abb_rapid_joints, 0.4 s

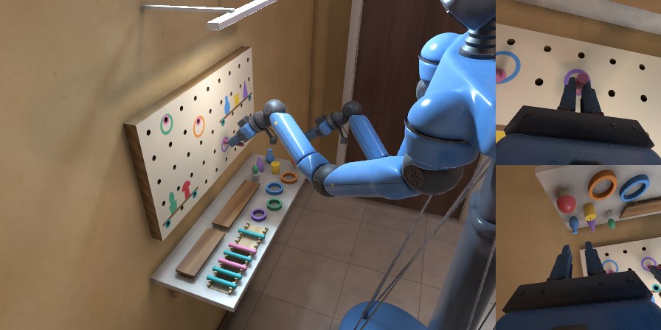R joints 35 3 127 26 -86 -26, 512 -401 179, 76 0 -65, 0 100 0, 27. L joints -37 49 68 -27 -77 33, 723 -139 257, 74 0 -67, 0 100 0, 14. Torso joints 643. Base. Camera 143 951 949, 36 -76 -54, -91 -41 -5
T_ROB_R: MoveAbsJ [35.0,2.7,127.3,25.8,-86.3,-26.0], vmax, fine, tool0;
T_ROB_R: g_MoveTo 27.4;
T_ROB_L: MoveAbsJ [-36.5,48.6,68.4,-26.9,-77.1,32.8], vmax, fine, tool0;
T_ROB_L: g_MoveTo 14.4;
Set_torso [643.5];
Set_base [0.0,0.0,0.0];

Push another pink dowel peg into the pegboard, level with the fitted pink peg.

T_ROB_R: MoveAbsJ [34.7,3.1,126.4,25.5,-86.0,-25.9], vmax, fine, tool0;
T_ROB_L: MoveAbsJ [-35.6,50.9,63.3,-26.6,-74.1,33.3], vmax, fine, tool0;
T_ROB_L: g_MoveTo 0.0;
Set_base [-0.4,0.1,0.0];
